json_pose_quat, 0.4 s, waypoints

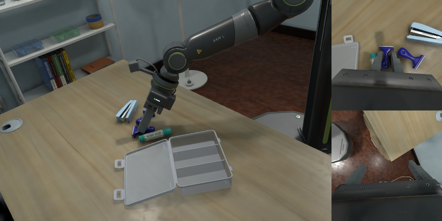R 597 4 302, 13 33 -94, 91 33 25, 110. L 543 489 24, 52 20 -83, 4 -98 -21, 22. Camera 355 1134 515, 15 -81 -56, -99 -9 -14
{"right": {"position": [0.597, 0.004, 0.302], "rotation": [0.036, -0.551, -0.815, -0.175], "gripper": 0.110}, "left": {"position": [0.543, 0.489, 0.024], "rotation": [0.105, -0.957, 0.009, -0.272], "gripper": 0.022}}

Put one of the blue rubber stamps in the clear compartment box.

{"right": {"position": [0.597, 0.003, 0.302], "rotation": [0.036, -0.551, -0.815, -0.176]}, "left": {"position": [0.547, 0.491, 0.019], "rotation": [0.106, -0.957, 0.009, -0.271], "gripper": 0.019}}
